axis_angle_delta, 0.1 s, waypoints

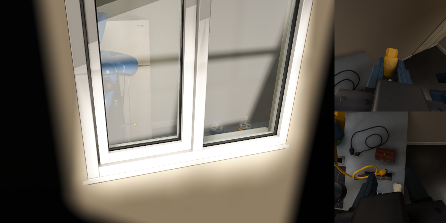R 602 239 398, 8 50 -86, 95 -30 -8, 57. L 552 372 427, 88 24 -42, 33 -93 17, 26. Base. Camera 1233 1815 1094, -69 -61 -39, -67 75 0

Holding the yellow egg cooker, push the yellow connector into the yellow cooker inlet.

right position: 0.0 0.0 0.0
left position: 0.0 0.1 0.0; rotation: -0.92 -0.39 0.02 0.1; gripper: 0.0
base: 0.0 0.1 0.0
